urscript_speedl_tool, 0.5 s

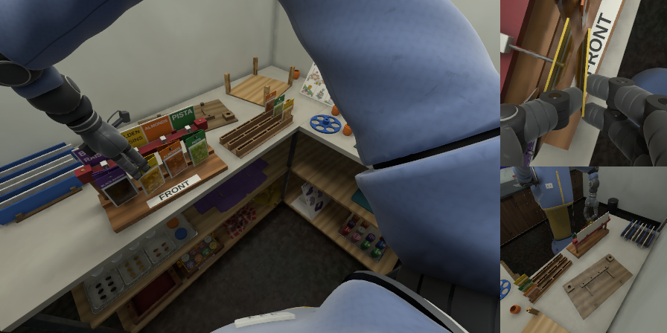R -333 448 404, 13 98 16, 83 -2 -55, 0, tips 0 -11 176, 15 10 178, -15 9 178. Base. Camera 635, 0 73 68, 100 0 0

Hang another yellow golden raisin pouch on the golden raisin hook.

speedl(in_tool([0.005, -0.018, 0.001, -0.06, 0.04, -0.04]), a=5)
rq_move(255)
set_thumb([0.000, 0.000, 0.000])
set_index([0.000, 0.000, 0.000])
set_middle([0.000, 0.000, 0.000])
set_base([0.000, 0.000, 0.000])
